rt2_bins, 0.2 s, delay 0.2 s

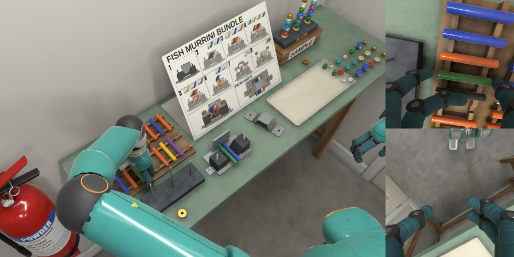R 362 -158 166, 0 0 -100, 0 100 0, 50, tips 0 -34 146, 12 33 147, -12 33 147. L 437 459 32, -2 -1 -100, 77 64 -2, 63, tips 0 72 146, 12 -32 147, -12 15 123. Base. Camera -33 358 933, 57 -6 -82, -11 -99 0

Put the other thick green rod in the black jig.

0 128 128 128 128 128 128 154 128 128 128 128 128 128 128 128 128 128 128 128 128 128 128 144 128 127 128 128 128 128 128 128 128 128 128 128
